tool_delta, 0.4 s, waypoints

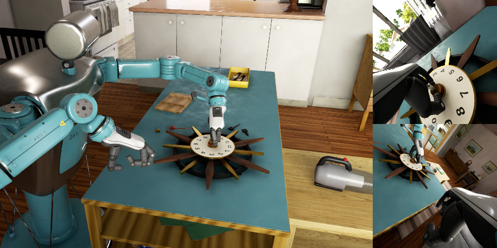R -136 492 673, 0 100 0, 98 0 22, 28, tips 16 17 107, 17 77 107, 6 44 74. L 106 601 991, 0 100 1, -5 -1 100, 12, tips 17 -28 106, 18 -64 108, 7 -45 63. Base. Camera 655, 1 47 88, 100 -1 0

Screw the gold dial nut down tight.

R500500500500500500501t500500500i500500500m500500500 L501498500500499549502t500502500i500499500m500500500 B500500500
